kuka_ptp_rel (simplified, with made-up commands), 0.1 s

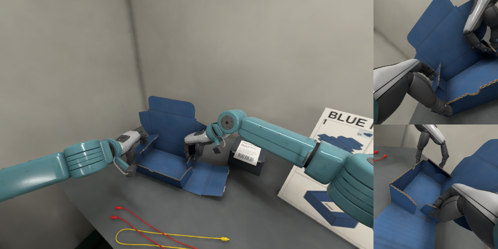R joints 97 11 -83 64 96 -53 -16, 625 49 844, -5 9 -99, 43 90 6, 0, tips 14 43 123, 19 55 125, 5 54 124. L joints 73 60 -64 126 22 -67 67, 598 233 882, 41 -3 -91, -91 4 -41, 83, tips 15 6 124, 21 -93 125, 5 -90 125. Torso joints 171. Base. Head 8 31. Camera 217 12 1245, 85 11 -52, 13 -99 0

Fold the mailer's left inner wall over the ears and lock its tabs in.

L: PTP_REL {A1 0.03, A2 -0.12, A3 0.01, A4 -0.31, A5 0.05, A6 0.16, A7 -0.14}
L: GRIP(46.1)
L: SET_thumb({thumb_x 0.8, thumb_y -13.7, thumb_z -1.4})
L: SET_index({index_x 0.0, index_y 8.7, index_z -0.4})
L: SET_middle({middle_x 0.0, middle_y 4.2, middle_z -0.5})
